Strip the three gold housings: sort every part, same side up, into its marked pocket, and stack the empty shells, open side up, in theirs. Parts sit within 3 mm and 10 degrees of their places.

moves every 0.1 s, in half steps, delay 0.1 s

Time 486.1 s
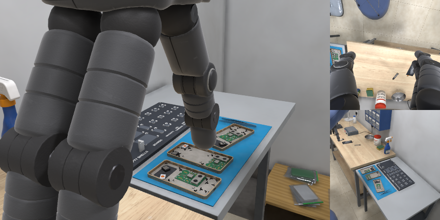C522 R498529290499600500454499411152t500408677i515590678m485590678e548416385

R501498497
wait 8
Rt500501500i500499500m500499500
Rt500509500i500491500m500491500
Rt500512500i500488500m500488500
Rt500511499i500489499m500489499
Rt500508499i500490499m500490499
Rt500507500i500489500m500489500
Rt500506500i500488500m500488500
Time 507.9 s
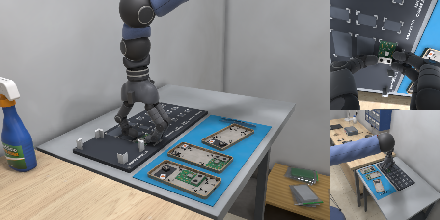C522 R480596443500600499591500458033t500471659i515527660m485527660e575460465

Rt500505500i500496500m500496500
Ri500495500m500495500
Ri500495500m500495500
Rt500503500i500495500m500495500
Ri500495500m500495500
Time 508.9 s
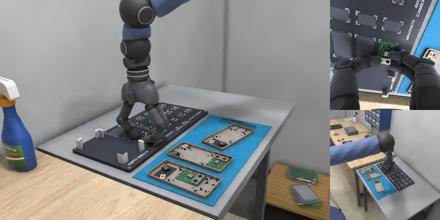C522 R480597443500600499591500458016t500480659i515515660m485523660e575460465

Rt500503500i500495500
Rt500503500i500495500
Rt500503500i500495500
Rt500504500
Rt500504500
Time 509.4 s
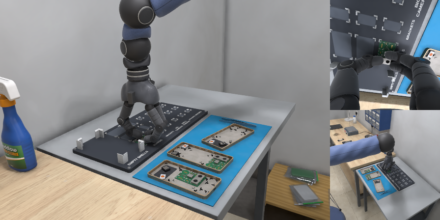C522 R480596443500600499591500458007t500485659i515508660m485523660e575460465

Rt500504500
Rt500504500
Rt500499500
Rt500499499m500499499
Ri500498499m500498499
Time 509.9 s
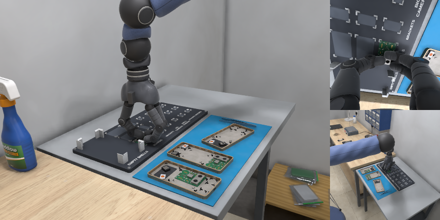C522 R480596443500600499591500458003t500489659i515507660m485523660e575460465

hold
Rm500498500
Ri500499500
hold
Rt500496501i500505501m500500499
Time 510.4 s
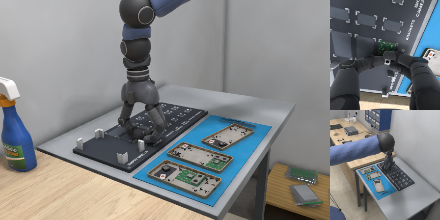C522 R480596443500600499591500458002t500489658i515505659m485522660e575460465

Rt500488501i500515501m500503500
Rt500484501i500517500m500505500
Rt500486500i500518500
Rt500491500
hold
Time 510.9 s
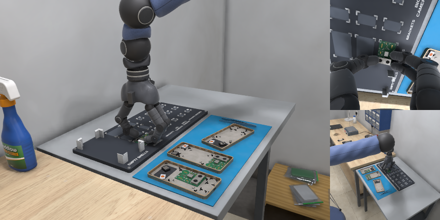C522 R480596443500600499591500458030t500473659i515524660m485527660e575460465

Rt500499500
hold
Rt500501500
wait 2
R499498498
R498498501502502499500
hold
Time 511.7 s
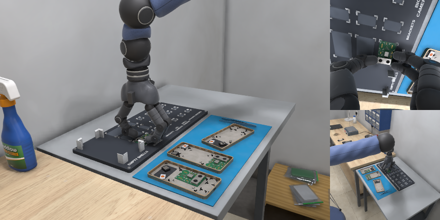C522 R479597443500600499591500457034t500471658i515528660m485527660e575460465

R499498498500502500500
R501498497
hold
Rt500504500i500496500m500496500
R500498496t500505500i500495500m500495500
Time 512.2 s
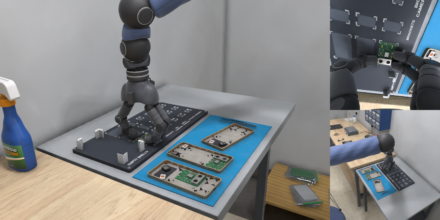C522 R479597443500600500590500456034t500471658i515528660m485527660e575461465

Ri500495500m500495500
Rt500498500i500495500m500499500
Rt500498500i500495500
Ri500495500
Ri500495500m500500499
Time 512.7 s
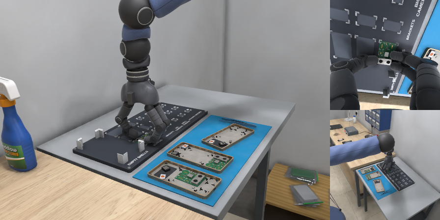C522 R479597443500600500590500456027t500472659i515520660m485524661e575461465

R501496497i500495500
Ri500495500
Ri500495500
Rt500503499i500499499m500499500
R499498498
hold
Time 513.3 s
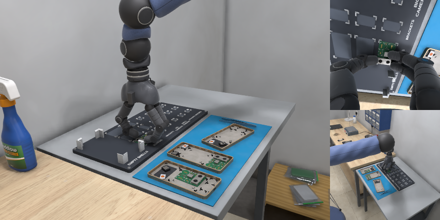C522 R480597443500600500590500456025t500473659i515515661m485524660e575461465

hold
hold
hold
R501494497
R501486497
R503470501
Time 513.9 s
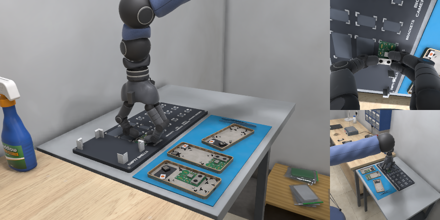C522 R480596443500600500590500456024t500474658i515515660m485525660e575461465

R507458510t500502500i500499500m500497499
R524458535e528474513
R540472560e545480525
R547496570e546498531
R545520565
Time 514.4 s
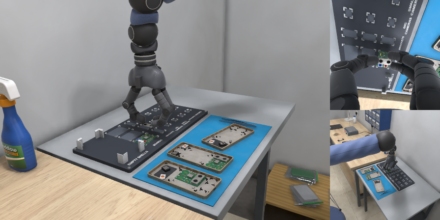C522 R486588453500600500590500456023t500474659i515514660m485525660e582454468

R529528541
R513526518
R504514503
hold
hold
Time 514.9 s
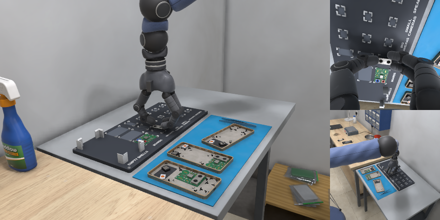C522 R491594461500600499590500456023t500474659i515514660m485525660e588458473

R501496497
R501498497
R501504497500504500500
R501508497500506500500
R502510499500506500500
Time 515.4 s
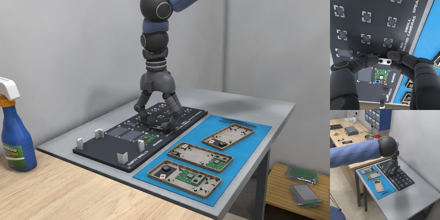C522 R491595461500600499589500455023t500474659i515514660m485525660e588458473

R501506497t500501499m500498499
R501502497t500501500m500499500
Rt500499500i500501500m500501500
Rt500498500i500503500m500502500
Rt500496500i500504500m500504500
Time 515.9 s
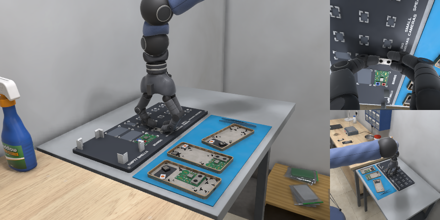C522 R491597461500600499588500453024t500474659i515515660m485525660e588460474

Ri500512500m500504500
Rm500501500
Rt500500499
hold
Rt500501500
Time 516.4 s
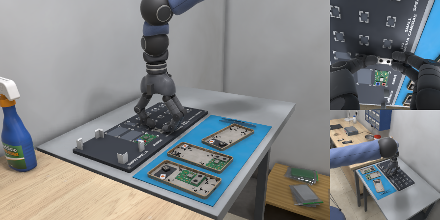C522 R491597461500600499588500453034t500470658i515527660m485528661e588460474

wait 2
R498488496t500509500i500492500m500491499
R498476496500508500500t500501499i500499500m500499499
R495462494500530500500t500502499i500499500m500498499
R490456489500552500500t500502500i500495500m500495500
R484464485501564502500t500507500i500495500m500496500e496508500
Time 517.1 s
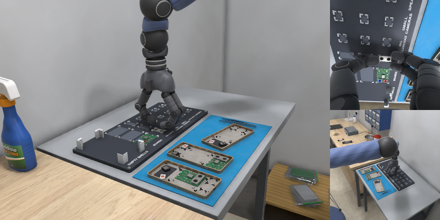C522 R491593461500600499583500445028t500474658i515524660m485524660e589458474

R478476482500568500500t500503500i500495500m500496500e487512495
R474486479500568500500t500503500i500496500m500495500e483526497
R474494479500568500500t500502500e484532499
R476498478501568502500t500503500
R476498478501568502500t500500499m500499500
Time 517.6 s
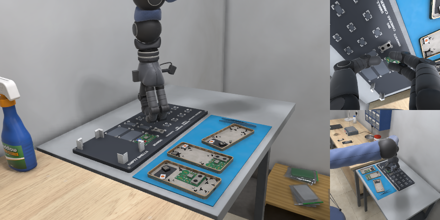C522 R485587457498600499535500406015t500480658i515518660m485517660e587462474

R477498480501568502500t500501499i500498499m500499499
R474498479501568502500t500499500i500499500m500499500
R473496477501566502500t500502500i500499500m500498500e475526490
R473500476501568502500i500499500e468504480
R473504476503568501500t500501500m500500501e463496474
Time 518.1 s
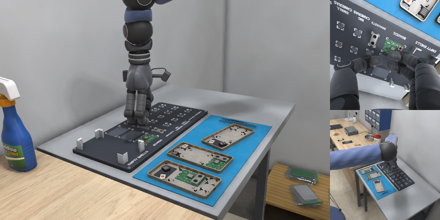C522 R478587452497600501472500404012t500481658i515516660m485515660e583469473

R473508477503564501500t500500501i500500501m500502501e465516479
R481514483501548502500e474528488
R489516492500530500500m500501500
R497510495500514500500
hold
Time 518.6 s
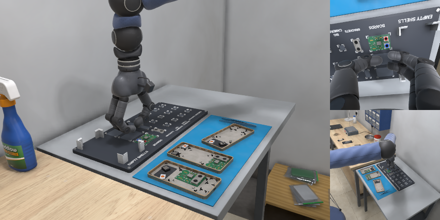C522 R472591448497600503429500430012t500482659i515516661m485516660e576471468

hold
hold
R506504488500502500500
R511512481
R515516480
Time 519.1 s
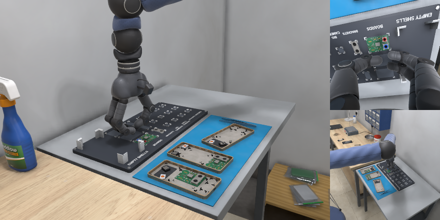C522 R473592447497600503427500431012t500482659i515516661m485516660e576472469

R514516482500502500500
R511516486
R505514491
R501508497
hold
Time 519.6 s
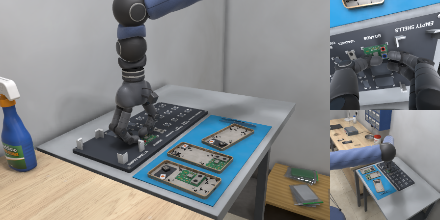C522 R475597443497600503427500432012t500482659i515516661m485516660e577476470

hold
Rt500504501i500495500m500496500
Rm500495500
Rt500504501i500494500m500495500
Rt500499500i500499499m500495500
Rm500495500
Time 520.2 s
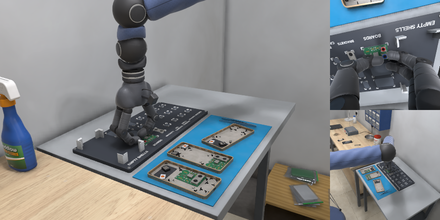C522 R475597443497600503427500432005t500486659i515513662m485512660e576476470

Rt500501499i500497498m500499499
Rt500502499i500496498
Rt500503499m500501499
hold
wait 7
R501496497
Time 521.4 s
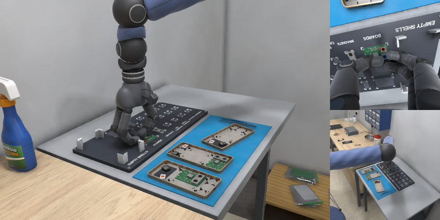C522 R475597443497600503427500432003t500485658i515513661m485509659e577476470

R501490497
R501478497
R504468503
R515458517e515464504
R527454533e528440507
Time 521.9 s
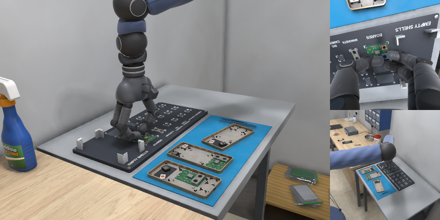C522 R476592444497600503427500432003t500485658i515513661m485509659e578474470

R541466553e542454518
R552488566e552486530
R558500574500502500500e559500536
R555502571
R546514558
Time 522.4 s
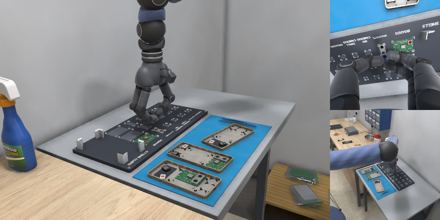C522 R489588461497600503426499433003t500485658i515513661m485509659e591464476

R536528542
R520530524
R509522509
R503508501
hold
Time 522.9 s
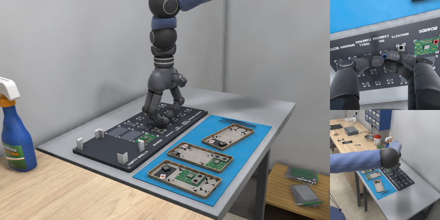C522 R496594470497600503426500433003t500485658i515513661m485509659e599468481

R501496497
hold
R501498497500498500500
R499502498500488500500
R499506498500478500500e491496495
